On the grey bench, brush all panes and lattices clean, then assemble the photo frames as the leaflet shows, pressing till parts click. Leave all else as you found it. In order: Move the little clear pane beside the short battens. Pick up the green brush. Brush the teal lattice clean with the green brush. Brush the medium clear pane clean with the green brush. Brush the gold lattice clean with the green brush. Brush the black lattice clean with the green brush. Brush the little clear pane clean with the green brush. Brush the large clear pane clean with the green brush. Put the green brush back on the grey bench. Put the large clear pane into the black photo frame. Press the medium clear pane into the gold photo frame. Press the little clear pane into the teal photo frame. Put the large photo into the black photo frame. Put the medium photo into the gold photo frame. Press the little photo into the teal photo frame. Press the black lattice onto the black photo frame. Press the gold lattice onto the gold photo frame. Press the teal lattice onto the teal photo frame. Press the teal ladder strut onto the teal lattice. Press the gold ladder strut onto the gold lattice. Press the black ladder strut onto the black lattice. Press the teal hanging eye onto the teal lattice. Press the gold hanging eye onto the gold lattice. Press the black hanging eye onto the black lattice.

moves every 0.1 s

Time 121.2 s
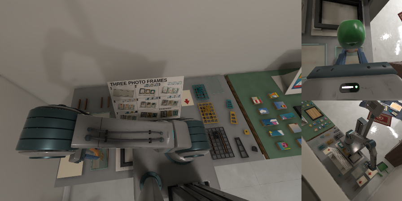C561 R427679264558580487515474405035e447563269 E494562

R506500452
R505500460
R503496477
R499493491499500501500
R485495497499500506500
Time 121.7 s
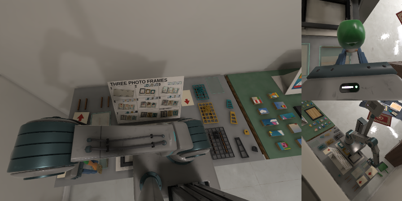C561 R429677251558581487515473405035e449561262 E494562

R473500497499500510500
R478504497499500508500
R491506501
R498504514
R497501528500500501500
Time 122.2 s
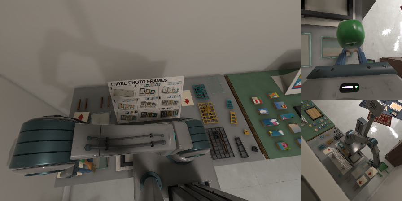C561 R421679254550586486518474405035e449562263 E494562

R496501542
R495501550
R495501547
R496501536
R500501508501500500500
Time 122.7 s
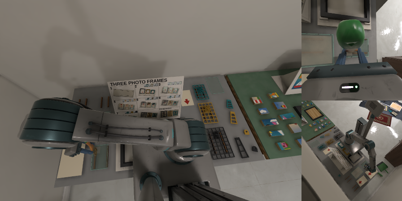C561 R418679273549586485518473405035e447563273 E494562

R503501480
R505501457
R506501449
R506501452
R505501463
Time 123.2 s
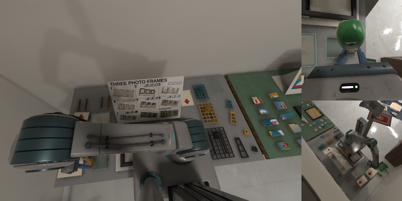C561 R420679254549586486518475405035e448562264 E494562

R502501490
R499501518
R496501541
R495501549
R495501546
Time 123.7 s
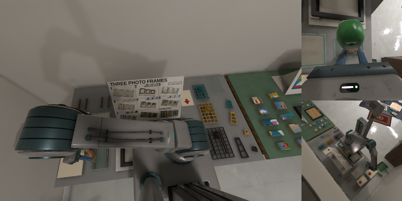C561 R419679265549586485518473405035e448562269 E494562

R496500538
R498497523
R501492507
R510487493501500497500
R519484487501500494500
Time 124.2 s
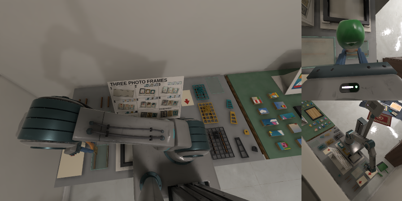C561 R419676274550585486517474405035e448561273 E494562

R524484484501500493500
R523484485500500493500
R515490490500500495500
R506496496
hold
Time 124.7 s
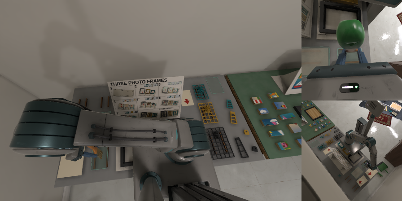C561 R428670269558580487515473405035e451556270 E494562

hold
hold
R495494526
R491490551500499500500
R489490566
R489495565
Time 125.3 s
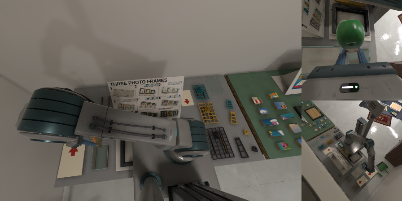C561 R426668282558581487516473405035e450557277 E494562

R489500562
R490505561501499500500
R491508554
R493509544500499500500
R496506526
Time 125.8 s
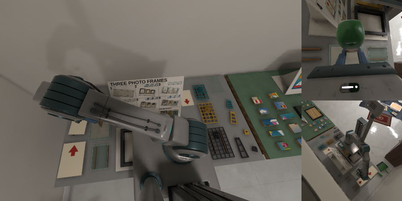C561 R420670314558580487516473405035e447567292 E494562

hold
hold
hold
hold
hold
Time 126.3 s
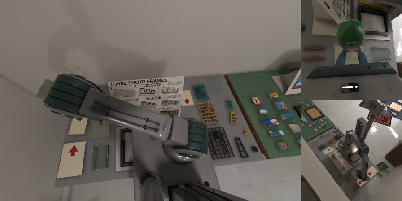C561 R419670316558580487517473405035e446568293 E494562

hold
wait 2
R500504520501501500500
R501509535501503499500
R502516527
R502519504
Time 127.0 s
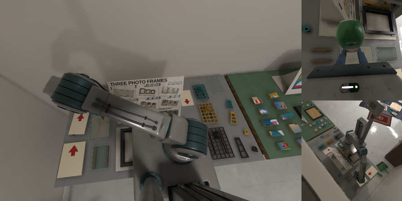C561 R419673325559580487514474405035e445574299 E494562

R502516490
R502512491
R501507496
hold
hold
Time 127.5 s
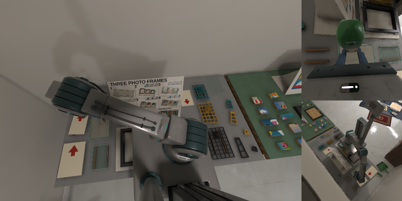C561 R420679323559580487514474404035e444576297 E494562

hold
hold
R501501488
R503501474
R505501461
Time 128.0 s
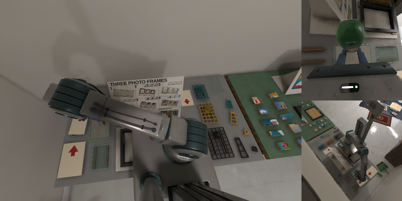C561 R420679318559580487514474404035e444574295 E494562

R505502455e502486481
R505502458
R504502468
R501501491
R498501515
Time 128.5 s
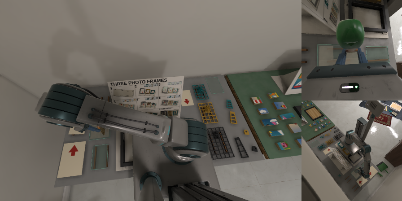C561 R422679304559580487514474404035e445570288 E494562

R497502536
R496501544
R495501541
R496501532
R500501509
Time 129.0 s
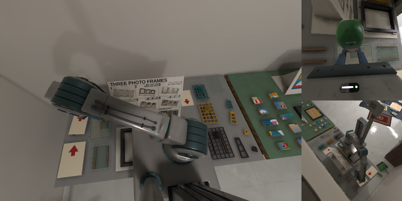C561 R420679321559580486514473405035e444575297 E494562

R503501484
R505501463
R505502455
R505502459
R504501468
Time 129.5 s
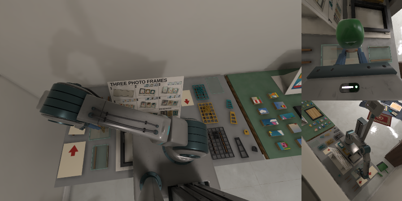C561 R422679306559580488514475404035e444570289 E494562

R502501491
R499502515
R496501536
R495501544
R495501542
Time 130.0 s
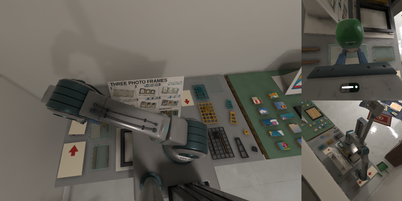C561 R421679316559580486514473405035e444573293 E494562

R497501532
R500501508
R503501483
R505501463
R505502456
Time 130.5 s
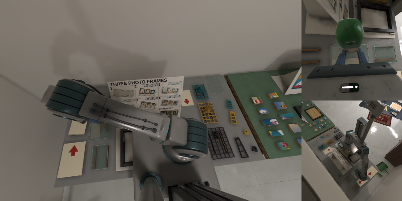C561 R421679312559580487514474404035e444573293 E494562

R505502459
R504501468
R502501491
R499501515
R496501536
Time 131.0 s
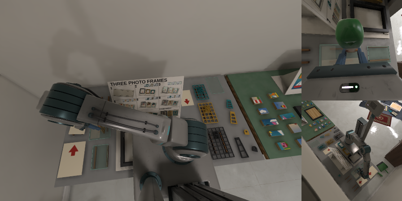C561 R422679307559580487514474405035e445570288 E494562

R495501544
R495501542
R497501532
R500501508
R503501483
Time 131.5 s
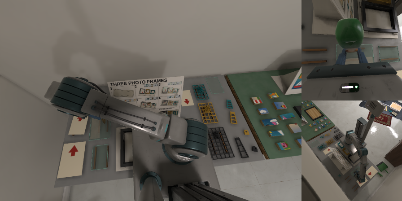C561 R420679321559580486514474405035e444575296 E494562

R505501463
R505502455
R505502458
R504501466
R503497480
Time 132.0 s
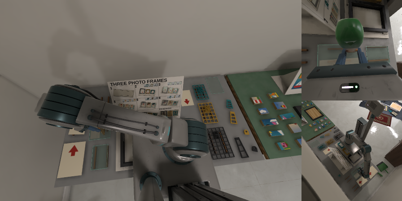C561 R422679302559580487514474404035e445569286 E494562

R499494491499500501500
R484495497499501506500
R471499496498500511500
R477504497
R491506501
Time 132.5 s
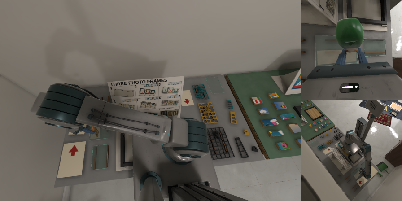C561 R414679299551585485517474405035e445568286 E494562

R498505512500500501500
R497502522
R498502519
R500502509
hold
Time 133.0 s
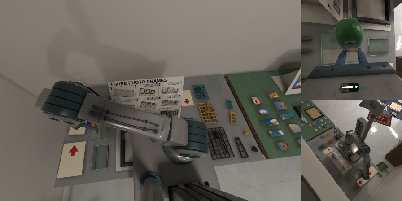C561 R413679306550585485517473405035e445571290 E494562

hold
R499502520
R496502537
R496501543
R498501532
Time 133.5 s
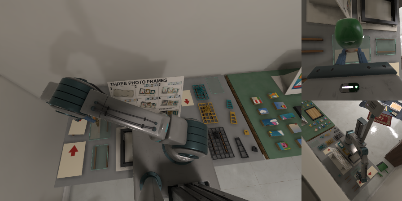C561 R412679318550585485517473405035e444574295 E494562

R500502508
R503502483
R505502464
R506502455
R506502458
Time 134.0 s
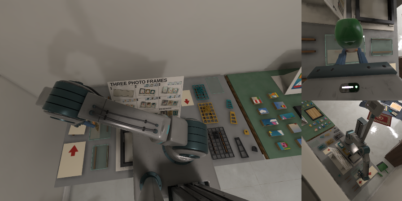C561 R413679309550586486517475405035e444571291 E494562

R505502468e502492488
R502502491
R499502515
R496502535
R496502544
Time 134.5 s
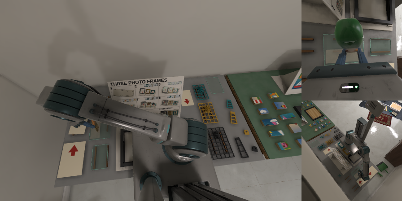C561 R413679310550585485517473405035e445571292 E494562

R496501542
R497501532
R500502508
R503502484
R505502463
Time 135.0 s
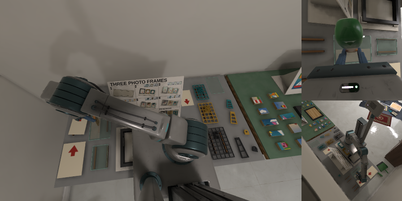C561 R412679317550586486517474405035e444574296 E494562

R506502455
R506502458
R505502468
R502502492
R499502515
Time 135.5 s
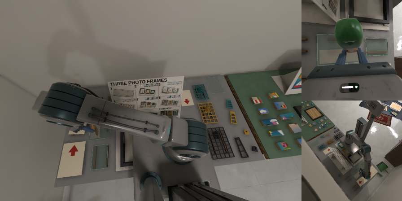C561 R414679303550586486517474405035e445569288 E494562

R497502535
R496502544
R496501542
R497501532
R500502508
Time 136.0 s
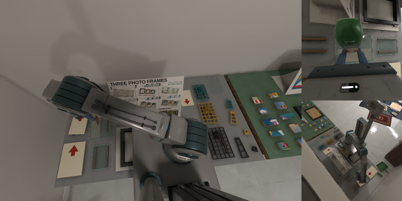C561 R411679320550585485517473405035e445575297 E494562

R503502483
R505502463
R506502456
R506502458
R505502467
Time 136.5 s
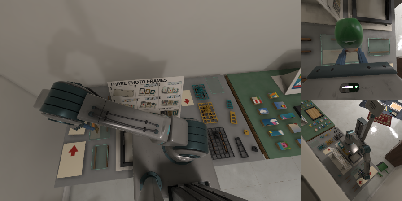C561 R413679303550586486517475405035e445570289 E494562

R502502491
R499502516
R497502536
R496502544
R496501542
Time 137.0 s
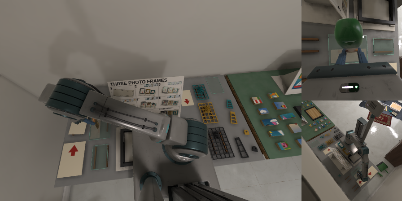C561 R412679315550585485517473405035e444573294 E494562

R497501534
R499497520
R503491505501500499500
R516481489501500494500
R527474479502500490500
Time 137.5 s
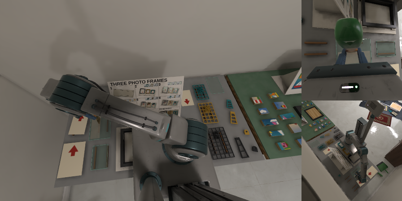C561 R415674319554583486516474405035e445572296 E494562

R522480484501500492500
R510491493
hold
R500500500500500499500
hold
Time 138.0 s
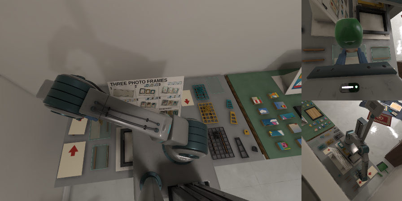C561 R419670316558580487514474405035e446568293 E494562

hold
hold
R483502496500500503500
R465505492500501505500
R455507489500501506500
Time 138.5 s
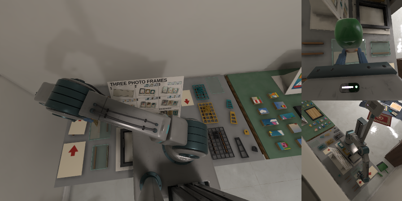C561 R410672314555582486514474404035e445572293 E494562

R457508490500501506500
R466511492
R476515494499500503500
R486519497
R495517500500500501500
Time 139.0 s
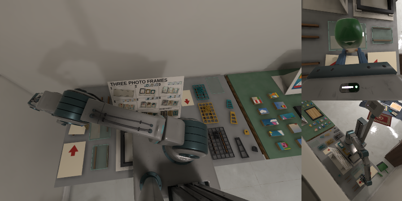C561 R397679310550585485516474405035e440586293 E494562

R503511501
R508504501
R510499501
R510499501
R510499502
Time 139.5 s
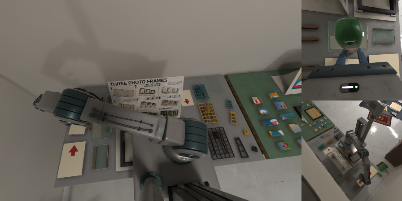C561 R400680311550585486516475405035e441584293 E494562

R509500502
R506500501
R502498500
R499490500
R500483500
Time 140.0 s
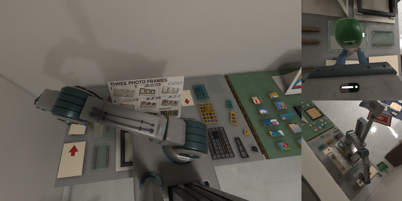C561 R402678311550585486516475405035e442581293 E494562

R511483503500500498500
R525487505500500496500
R534490508501501495500
R536490509501500495500
R537491509501500495500
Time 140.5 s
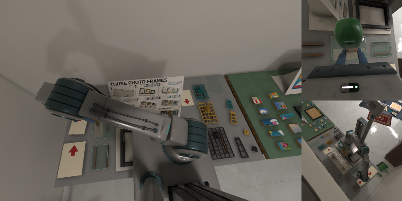C561 R416672315556582486514475404035e445571293 E494562

R535492508500500495500
R523495505500500496500
hold
hold
hold
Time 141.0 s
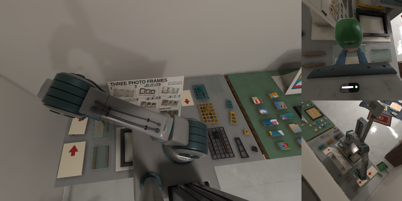C561 R424670316559579487513474404035e447566293 E494562

hold
hold
hold
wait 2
R487502512500501504500
R474504522499501507500
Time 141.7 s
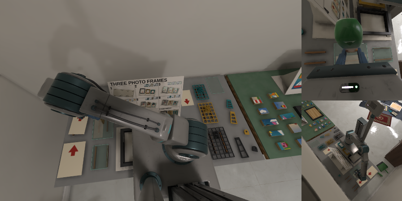C561 R420671320556581486513475404035e447567294 E494562

R470507525499502508500
R475510519499502507500
R487514505
R496517493
R500514489
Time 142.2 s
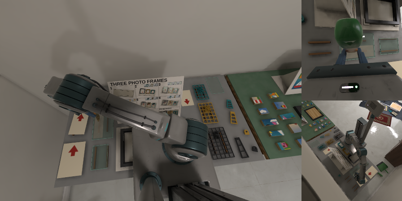C561 R412677323550585484513474404035e445575299 E494562

R501509492
R501505496
hold
hold
hold
hold
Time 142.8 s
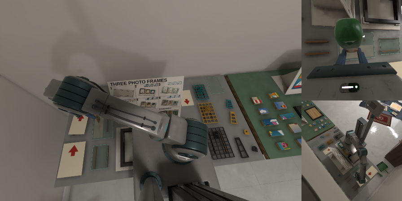C561 R412679322550585484513475404035e444576298 E494562

R502501488
R503501475e501490491
R504501461
R505501456
R505501458
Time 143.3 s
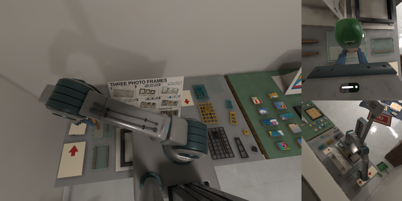C561 R413679309550585485513475404035e445571292 E494562

R504501468
R501501493
R499501517
R497501536
R496501544
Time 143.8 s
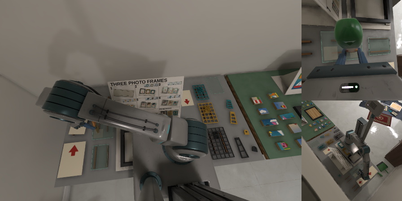C561 R413679308550585484513474404035e445571292 E494562

R496501542
R498501532
R500501508
R503501484
R504501464
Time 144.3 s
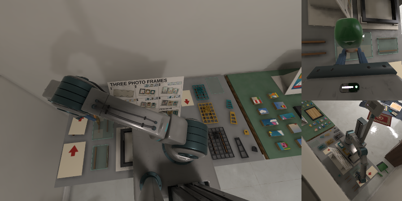C561 R413679317550585484513475404035e444574296 E494562

R505501456
R505501458
R504501468
R501501492
R499501517
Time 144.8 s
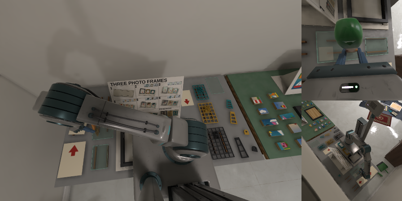C561 R414679302550585485513475404035e445569288 E494562

R497501536
R496501544
R496501542
R497501532
R500501508
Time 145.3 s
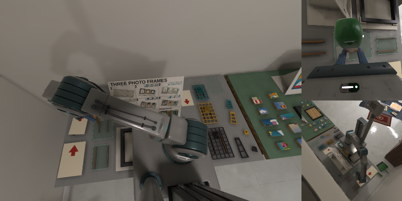C561 R412679319550585483513474404035e444575298 E494562

R503501484
R504501464
R505501457
R505501459
R504501468
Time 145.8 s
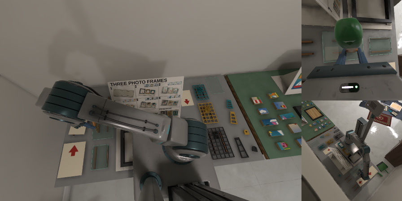C561 R414679305550585485513475404035e445570289 E494562

R501501492
R499501517
R497501536
R496501544
R496501541
